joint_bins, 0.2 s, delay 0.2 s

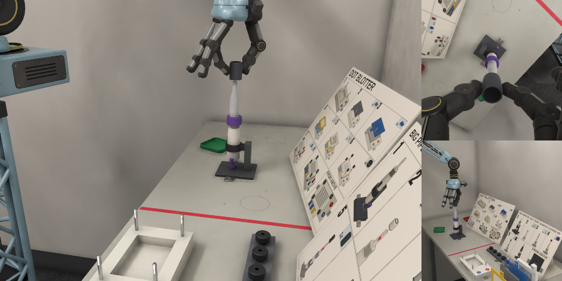R joints 10 37 -62 116 42 54 126, 367 -478 1100, 0 1 -100, -76 65 1, 25, tips 0 -25 175, 30 95 176, 0 23 178, -30 103 174. Torso joints 602. Base. Camera -500 -879 1250, 83 45 -34, 48 -88 0

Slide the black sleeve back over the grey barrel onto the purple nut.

134 134 137 130 136 120 122 15 128 129 127 128 126 129 128 127 127 128 127 128 128 128 128 128
